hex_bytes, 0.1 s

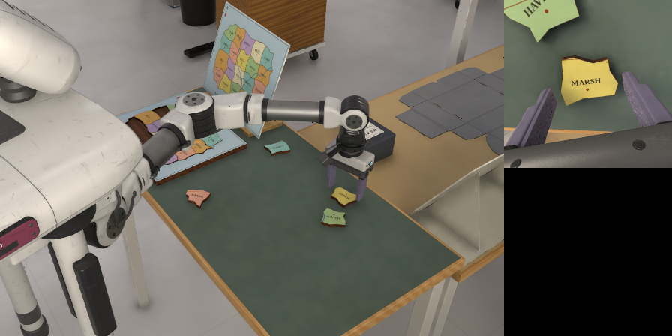R 229 943 1100, 1 100 0, -77 1 63, 71. Base. Camera 973, 0 62 78, 100 1 0

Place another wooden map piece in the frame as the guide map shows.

8008008138008007F259E800800800
